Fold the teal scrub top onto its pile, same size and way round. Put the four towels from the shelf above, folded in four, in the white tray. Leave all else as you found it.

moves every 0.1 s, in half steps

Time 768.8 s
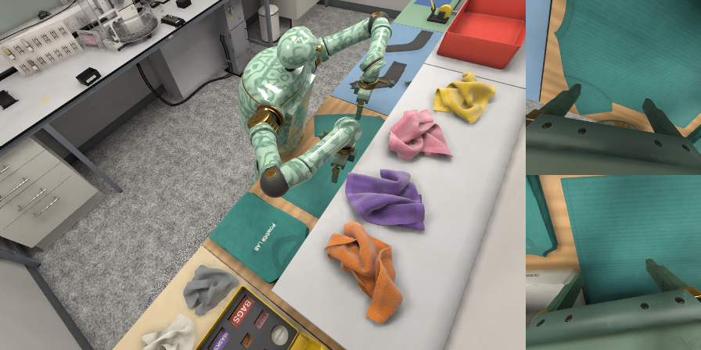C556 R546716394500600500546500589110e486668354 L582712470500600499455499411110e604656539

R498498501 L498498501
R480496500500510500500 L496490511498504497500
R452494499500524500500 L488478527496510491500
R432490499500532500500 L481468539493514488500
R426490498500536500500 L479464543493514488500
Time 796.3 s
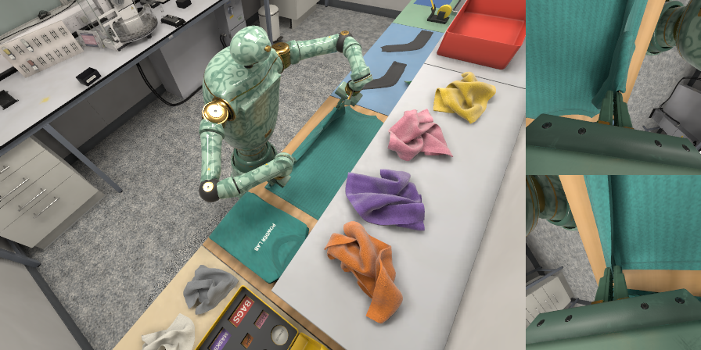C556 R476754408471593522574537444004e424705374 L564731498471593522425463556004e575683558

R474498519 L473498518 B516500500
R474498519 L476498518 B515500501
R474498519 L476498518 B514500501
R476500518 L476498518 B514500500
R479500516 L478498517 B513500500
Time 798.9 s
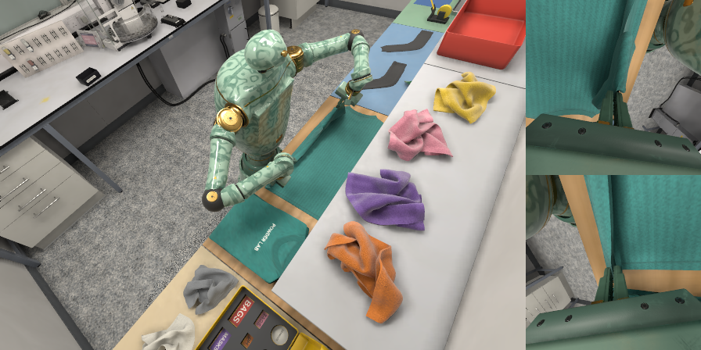C556 R477754408471593522574537444004e428705364 L564731498470593522426463556004e587682558

R503502498501500502500 L511514492501500502500
R505506494504500505500 L524528482502500503500
R508508491505500506500 L532534476504500505500
R508508491504500505500 L532534476504500505500
R508508494504500505500 L529534478504500505500
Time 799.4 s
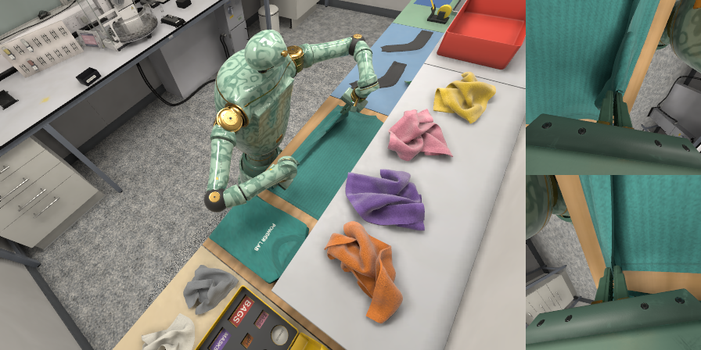C556 R478755406467591525573541445004e430706364 L570738493467591525427459554004e588686552

R508508494504500505500 L527536480502500503500
R508508494504500505500 L527538480502500503500
R508508494502500503500 L526538478502500503500
R508508494502500503500 L524538479502500503500
R507508492504500505500 L524540482502500503500
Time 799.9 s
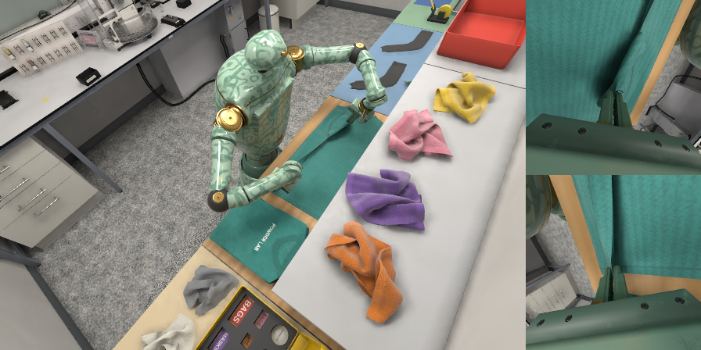C556 R481758404464589527571545446004e433707364 L577748487463589527429454553004e589692544

R505508494504500505500 L522540483502500503500
R506508495504500505500 L521540482502502503500
R506508495 L522542483504502502500
R506508495502500503500 L521540484504500502500
R503506498 L513524490
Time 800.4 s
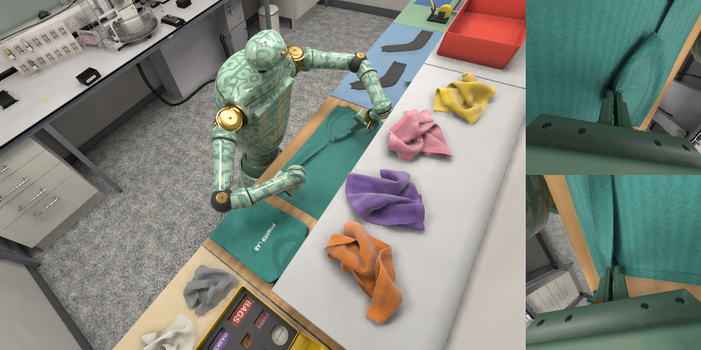C556 R482760403461587530569549448004e435708364 L584759483460587530431450552004e589699535

hold
hold
L498500501
hold
hold
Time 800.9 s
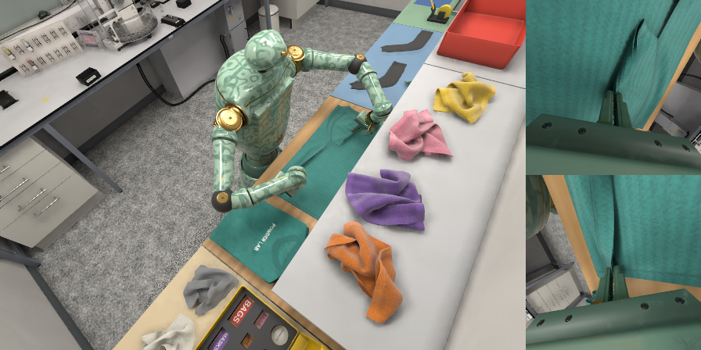C556 R483761403460587530569550448004e436708364 L584760482461587530430450552004e589699535

hold
hold
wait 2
R503498498500500500528 L502498499500500500528
R506498495 L505496496
R511498492 L511496492
